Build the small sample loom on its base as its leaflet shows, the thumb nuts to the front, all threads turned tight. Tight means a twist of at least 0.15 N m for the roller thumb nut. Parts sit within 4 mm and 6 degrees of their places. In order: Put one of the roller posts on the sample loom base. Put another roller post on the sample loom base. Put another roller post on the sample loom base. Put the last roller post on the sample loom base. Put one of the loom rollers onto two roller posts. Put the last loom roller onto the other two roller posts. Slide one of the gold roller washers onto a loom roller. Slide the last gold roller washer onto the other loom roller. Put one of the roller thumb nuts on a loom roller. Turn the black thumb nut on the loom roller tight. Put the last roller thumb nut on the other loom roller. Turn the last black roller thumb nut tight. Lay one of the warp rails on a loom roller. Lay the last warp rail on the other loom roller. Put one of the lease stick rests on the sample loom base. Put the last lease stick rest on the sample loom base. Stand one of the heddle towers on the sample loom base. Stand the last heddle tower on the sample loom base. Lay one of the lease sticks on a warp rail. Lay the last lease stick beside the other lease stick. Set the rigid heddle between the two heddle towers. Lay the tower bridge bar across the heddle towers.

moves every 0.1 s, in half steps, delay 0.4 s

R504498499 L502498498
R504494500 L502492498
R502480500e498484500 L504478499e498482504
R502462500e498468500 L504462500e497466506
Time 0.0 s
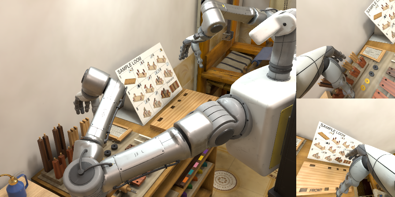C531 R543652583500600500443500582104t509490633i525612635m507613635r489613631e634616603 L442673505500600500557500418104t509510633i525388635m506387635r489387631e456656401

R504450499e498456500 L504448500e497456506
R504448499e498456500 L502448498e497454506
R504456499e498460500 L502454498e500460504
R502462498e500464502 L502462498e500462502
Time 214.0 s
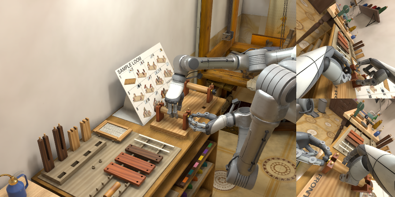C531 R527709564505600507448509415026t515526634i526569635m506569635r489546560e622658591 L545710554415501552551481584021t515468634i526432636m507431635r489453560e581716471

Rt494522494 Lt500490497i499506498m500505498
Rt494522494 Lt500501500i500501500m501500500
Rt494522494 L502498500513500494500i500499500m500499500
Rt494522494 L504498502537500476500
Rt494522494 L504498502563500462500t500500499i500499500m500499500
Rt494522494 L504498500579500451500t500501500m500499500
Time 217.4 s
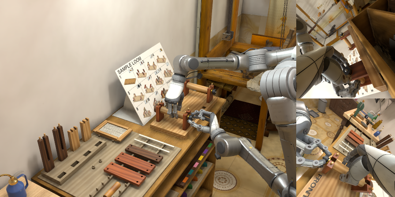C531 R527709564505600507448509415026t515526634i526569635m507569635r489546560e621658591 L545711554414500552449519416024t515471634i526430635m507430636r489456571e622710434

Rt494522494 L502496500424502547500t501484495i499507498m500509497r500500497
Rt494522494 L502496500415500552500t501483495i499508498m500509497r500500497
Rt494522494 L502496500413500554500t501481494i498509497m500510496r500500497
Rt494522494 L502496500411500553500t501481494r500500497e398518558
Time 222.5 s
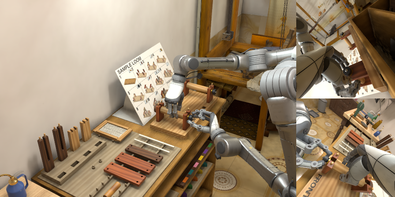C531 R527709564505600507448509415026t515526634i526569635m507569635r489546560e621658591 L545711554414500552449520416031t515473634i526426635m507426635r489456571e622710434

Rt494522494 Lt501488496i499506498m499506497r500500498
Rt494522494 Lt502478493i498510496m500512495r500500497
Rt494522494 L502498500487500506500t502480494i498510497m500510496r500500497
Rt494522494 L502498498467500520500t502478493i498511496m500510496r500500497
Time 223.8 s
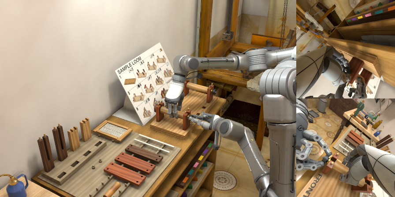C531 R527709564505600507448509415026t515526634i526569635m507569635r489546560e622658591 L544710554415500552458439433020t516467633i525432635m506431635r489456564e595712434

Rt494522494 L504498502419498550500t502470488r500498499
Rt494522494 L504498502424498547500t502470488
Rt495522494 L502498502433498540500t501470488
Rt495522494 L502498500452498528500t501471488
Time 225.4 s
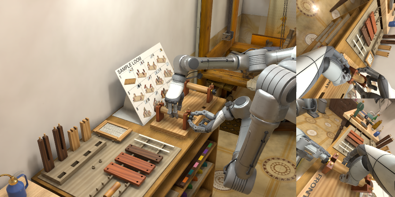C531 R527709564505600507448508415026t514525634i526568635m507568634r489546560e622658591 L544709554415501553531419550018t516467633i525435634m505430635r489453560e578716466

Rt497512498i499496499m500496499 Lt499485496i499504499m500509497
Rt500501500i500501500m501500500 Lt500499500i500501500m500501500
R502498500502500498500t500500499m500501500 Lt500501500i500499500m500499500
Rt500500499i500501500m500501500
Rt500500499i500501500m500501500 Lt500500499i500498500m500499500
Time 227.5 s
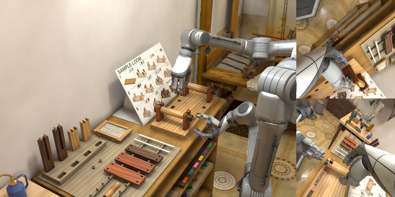C531 R539680575504600507443508418043t514521634i525580636m507580635r489543571e631649606 L550712544415501553498400499055t513485634i525414635m506414635r489457571e587714443

R581490581498514500500 L496504485544500473500e514476435
R581490581498514500500 L496502485542500473500e520476440
R580490583498514500500 L494502483542500473500
R581490581498512500500 L490500481540498471500
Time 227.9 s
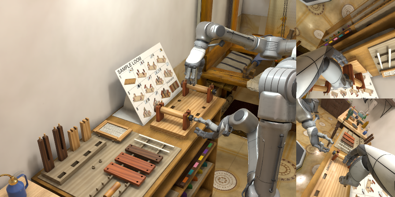C531 R555678592503600506435506424043t514521634i525580636m507580635r489543571e650653617 L548712541415500553479408467055t513485634i525414635m506414635r489457571e587710428

R581490581498512500500 L485498478536496466500
R579490578498514500500 L479496473531494464500
R579490580498514500500 L473494470527492461500
R579488578498512500500 L470492468524490457500
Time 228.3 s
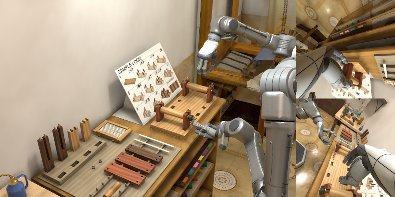C531 R572676609502600504428505431043t514521634i525580636m507580635r489543571e668653624 L547713538415503552462428441055t513485634i525414635m506414635r489457571e593705417

R579488578498512502500 L466492466520490454500
R579488578498514502500 L458490465514488455500
R577488578498514500500 L450488464506488452500
R577488578500512500500 L444488463498490451500
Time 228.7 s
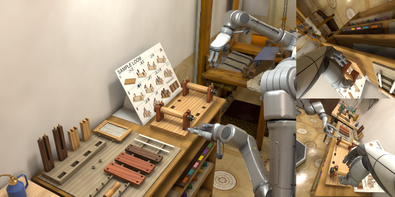C531 R588674626502600502421503438043t514521634i525580636m507580635r489543571e685652627 L541713532414518549449456426055t513485634i525414635m506414635r489457571e592700408

R577488578500512500500 L438488464492490453500e384438476
R570490569500512500500 L434488466486492454500e371422480
R558492556498510500500 L433486468482494453500e363402485
R538494537500506500500 L432488467480494453500
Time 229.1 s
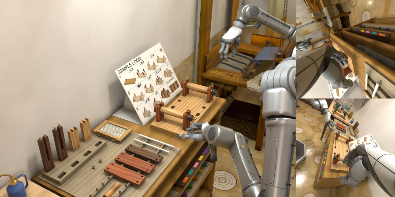C531 R605671643500600501416501446043t514521634i525580636m507580635r489543571e699649628 L531712525422544544444479420055t513485634i525414635m506414635r489457571e577691401

R516494516 L430488467478492453500
L430488467478492453500
L430490467480494453500e399352522
L428490465480494453500e417370534
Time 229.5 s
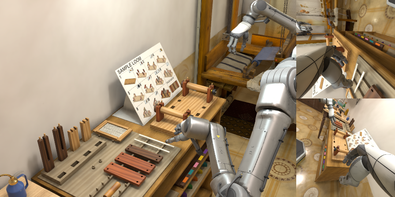C531 R617670656500600500412500452043t514521634i525580636m507580635r489543571e707647628 L518711517440573533442489419055t513485634i525414635m506414635r489457571e549670397

L428490467480492453500e434410544
L422496466480492453500e449464550
L410508463481494457500
R502498498 L416518463486498466500
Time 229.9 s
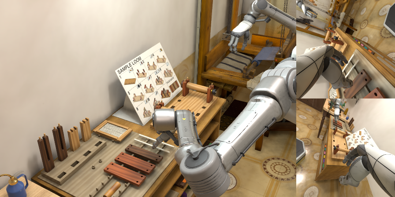C531 R617670656500600500412500452043t514521634i525580636m507580635r489543571e707646628 L503710510467593518444496417055t513485634i525414635m506414635r489457571e528641400

L433524470491498477500
L460520481494498487500
L485510492
hold
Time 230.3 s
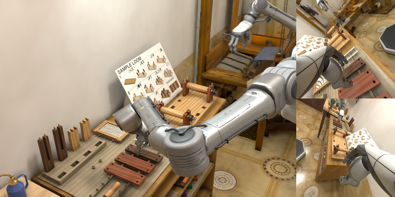C531 R617670656500600500412500452043t514521634i525580636m507580635r489543571e708646628 L486711502495600505447502415055t513485634i525414635m506414635r489457571e520639410

L504500499
hold
hold
hold
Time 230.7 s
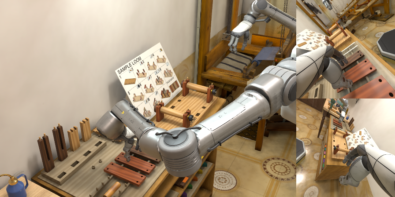C531 R617670656500600500412500452043t514521634i525580636m507580635r489543571e708646628 L480714500501600503448503415055t513485634i525414635m506414635r489457571e518642414

L502498498
R502500498 L500498498
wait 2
R502498500
L504502499
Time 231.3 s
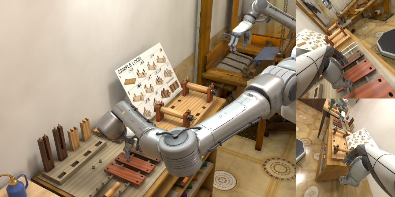C531 R617670656500600500412500452043t514521634i525580636m507580635r489543571e708646628 L480714499501600502448503415055t513485634i525414635m506414635r489457571e518642414

L504522499
L502544498502502498500
L502548498
L502538498500500500500
L502520498
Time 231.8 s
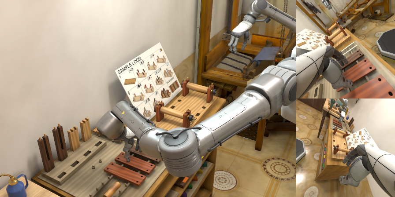C531 R617670656500600500412500452043t514521634i525580636m507580635r489543571e707646628 L480714499501600502448503415055t513485634i525414635m506414635r489457571e518643414

hold
hold
hold
Lt500498500i500501500m500502500
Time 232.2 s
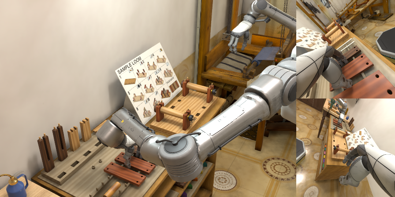C531 R616670656500600500412500452043t514521634i525580636m507580635r489543571e707646628 L480724499502600503447504415055t513485634i525414635m506414635r489457571e519650416

Lt501495500i500505500m500505500
hold
Lt501495500i500505500m500505500
Lt500495499i500501500m500501499
Lt501488498i500503500m500504499r500500498
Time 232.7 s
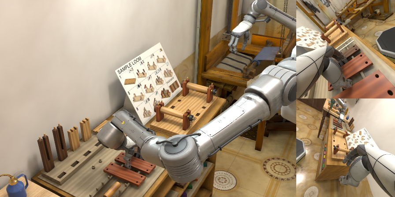C531 R617670656500600500412500452043t514521634i525580636m507580635r489543571e707646628 L480724499502600503448504415052t513483634i525415635m506415635r489457571e519650416

Lt501482497i500507499m500507498r500500497
L502494500t501482497i499508499m500508498r500500497
L504478500t501482497i499510499m500510498r500500497
L504454500t501482497r500500497
L507426505t501482497r500500497e491452491
L509404511t501482497r500500497e487440494
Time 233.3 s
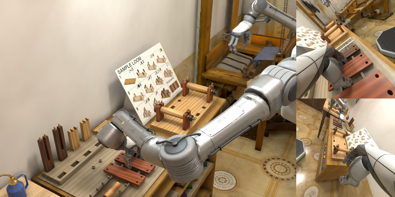C531 R617670656500600500412500452043t514521634i525580636m507580635r489543571e707646628 L480724499502600503448504415048t513480634i526417636m507417635r489457569e519650416

L512390516t501482497r500499497e489436495
L516388520t501482496i499509498r500499497e490438497
L527404540t501482496e487450508
L543426562t501482497r500499498
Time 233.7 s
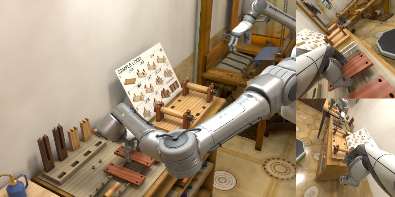C531 R617670656500600500412500452043t514521634i525580636m507580635r489543571e707646628 L481711500501600503448503415047t513481634i525418636m507417635r489456565e518640414

L554454581t501481497
L559480590t501481497r500499499
L563494596t501481497r500498499
R502498498 L565496597t501481497
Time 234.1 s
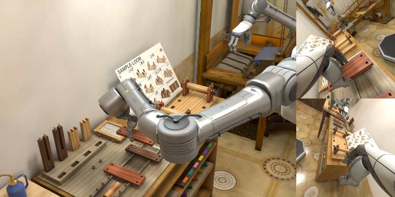C531 R617670656500600500412500452043t514521634i525580636m507580635r489543571e707646628 L486691509501600503447503415047t513481634i525418635m507418635r489455562e515629415

L565496597t501481497
L565498597t501481497
L565498597t501481497
L565498597t501481497
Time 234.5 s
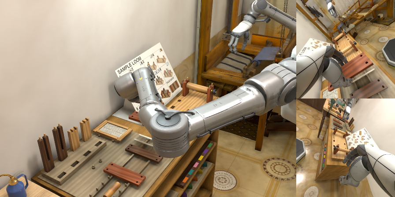C531 R617670656500600500412501452043t514521634i525580636m507580635r489543571e707646628 L499689528502600502447503415047t513481634i525418635m507418635r489453560e510635425

L564498599t501481497
L564498599t501481496
L564498599t501481496
L563498596t501481496
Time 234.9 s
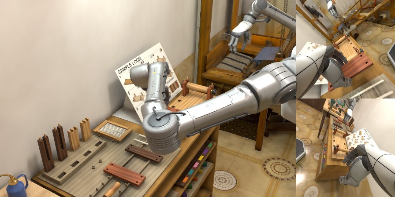C531 R617670656500600500412500452043t514521634i525580636m507580635r489543571e707646628 L512688549502600502448503415047t513481634i525418635m507418635r489453560e506645442

L565498597t501482497
L565498597t501482497
L565500597t501482497
L563500596t501481497
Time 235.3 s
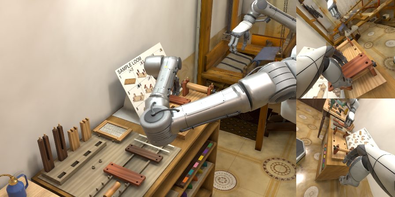C531 R617670656500600500412500452043t514521634i525580636m507580635r489543571e708646628 L523688567502600502447503415047t513481634i525418635m507418635r489453560e505651457

L563498596t501481497
L565498597t501481497
L565500597t501481497
L565500597t501481497
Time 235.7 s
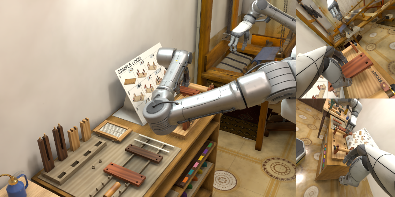C531 R617670656500600500412500452043t514521634i525580636m507580635r489543571e708646628 L538688590502600502448503415047t513481634i525418635m507418635r489453560e508658485

L563500596t501481496
L559502590t501481496
L544520566t501481496
L528536538t501482497
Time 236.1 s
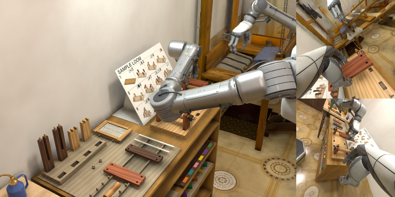C531 R617670656500600500412500452043t514521634i525580636m507580635r489543571e708646628 L551688611502600502447503415047t513481634i525418635m507418635r489453560e516659507

L510528513t501482497
L502510500t501482497
L500500498t501482497
Lt501481497
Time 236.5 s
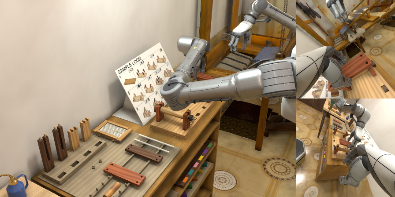C531 R617670657500600500412500452043t514521634i525580636m507580635r489543571e708646628 L560692626502600502447503415047t513481634i525418635m507418635r489453560e525660521

L500500498t501481497
L500510498502500502500t501481497
L500518498t501481497
L500516496t501481497
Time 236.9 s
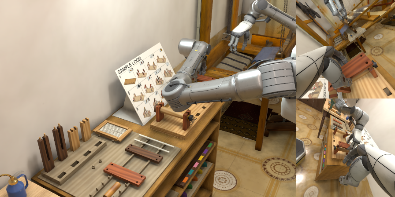C531 R617670656500600500412500452043t514521634i525580636m507580635r489543571e708646628 L561694627502600503447503415047t513481634i525418635m507418635r489453560e525661521

L499510496502500500500t501481496
L499508496t501481496
L500508498t501481496
L500510498t501482497
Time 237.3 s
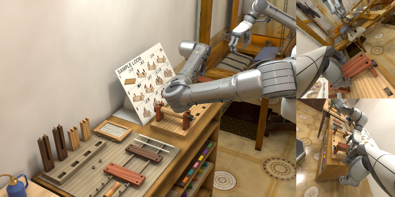C531 R617670656500600500412500452043t514521634i525580636m507580635r489543571e708646628 L561697627501600503447503415047t513481634i525418635m507418635r489453560e526662520

L500510498t501482497
L500510496t501481497
L500510496t501481497
Lt501481497
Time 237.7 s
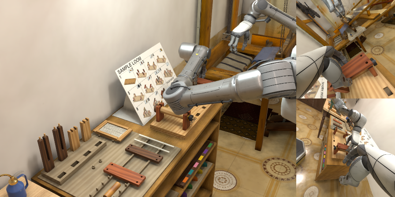C531 R617670656500600500412500452043t514521634i525580636m507580635r489543571e708646628 L561699627501600504447504415047t513481634i525418635m507418635r489453560e527664520

Lt501481497
Lt501481497
Lt501481497
Lt501486497i500506499m500507498
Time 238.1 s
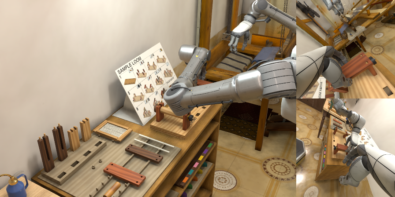C531 R617670656500600500412500452043t514521634i525580636m507580635r489543571e708646628 L561701627501600504447504415047t513481634i525418635m507418635r489453560e527665519

Lt500495500i500502500m500502500
Lt500501500i500499500m500499500
L500502498500500502500
L500498498i500499500m500499500
L500472498500500500500t500501500i500499500m500499500
L497446494t500502500i500497500m500497500
L485434474t499505500i500495500m500496500r500502503
L472442450t499504500i500497500r500503507
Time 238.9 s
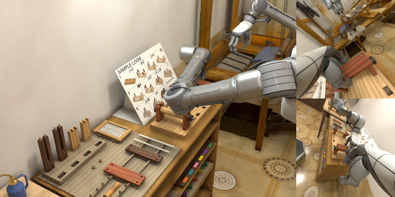C531 R617670656500600500412500452043t514521634i525580636m507580635r489543571e708646628 L561702627500600504447503415051t513483634i526416635m507416635r489453560e527664520

L455466428t500502500r500503507
L445490410r500502507
L439500404498500498500
L442502402t500499500r500500503
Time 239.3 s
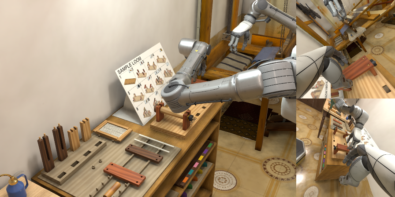C531 R617670657500600500412500452043t514521634i525580636m507580635r489543571e708646628 L559691624500600504447503415057t513486634i526413635m507413635r489454562e524661519

L441502404496500500500r500500502
L441504404
L439502404
L439502404
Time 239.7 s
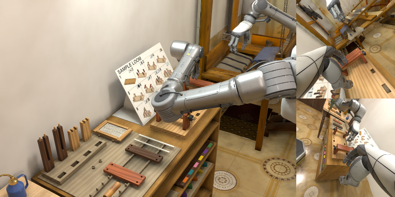C531 R617670656500600500412500452043t514521634i525580636m507580635r489543571e708646628 L546689603500600504448504415059t512487634i526412635m507412635r489457570e513660497

L440502402
L440504402
L441504404
L441502404496500500500
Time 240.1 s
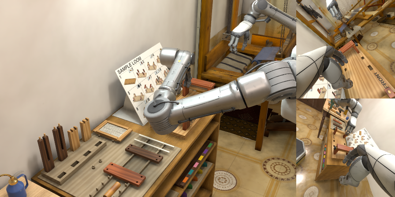C531 R617670656500600500412500452043t514521634i525580636m507580635r489543571e708646628 L533689583500600504448503415058t513486634i526412635m507412635r489457571e507658476

L441502404
L441502404
L439502404
L441502404
